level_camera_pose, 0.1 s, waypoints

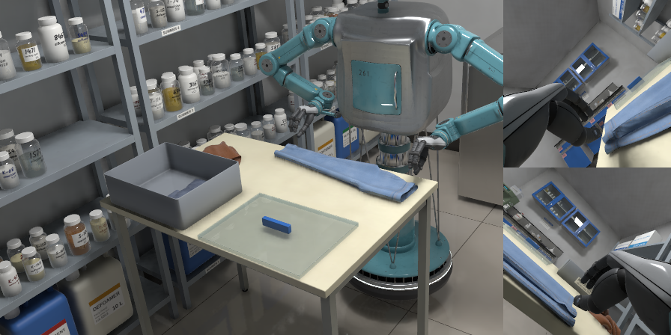R 71 886 2076, -50 64 -58, -42 -77 -49, 25, tips 15 27 125, 21 67 125, 4 66 125. L 420 885 1681, -49 65 -58, 42 76 49, 24, tips 15 -27 125, 21 -67 125, 4 -66 125. Base. Camera 953, -5 44 90, 99 12 0
R518721769450564442458423451025t500500500i500500500m500500500 L605721670451565442542576549024t500500500i500500500m500500500 B500500500

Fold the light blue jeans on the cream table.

R517721769451564442458424451024i500499500m500499500 L605720671451565442543576550025m500499500 B500499500
